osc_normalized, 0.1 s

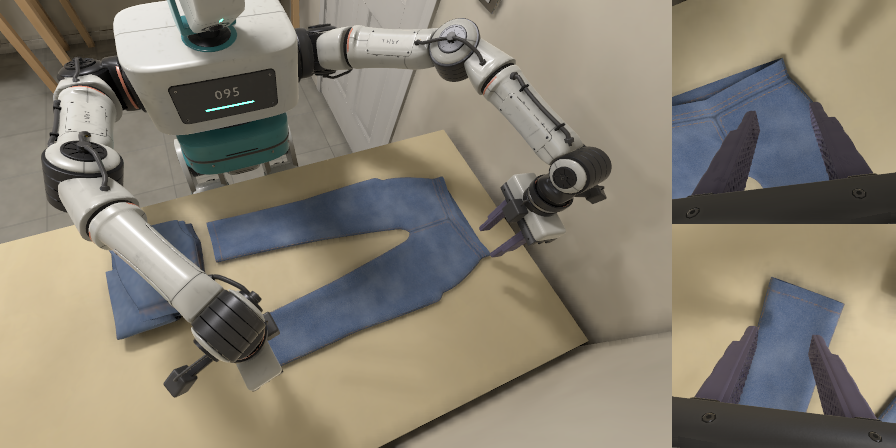R 612 -84 886, 0 0 -100, -98 -19 0, 54. L 573 461 891, 0 0 -100, 98 -19 0, 54. Base. Camera 704 -29 1521, -40 24 -89, 37 93 9

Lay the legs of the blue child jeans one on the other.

[0.018, -0.006, -0.035, -0.006, 0.002, -0.061, 0.18, 0.014, 0.000, -0.042, 0.000, -0.005, 0.062, 0.19, 0.000, 0.000, 0.000]
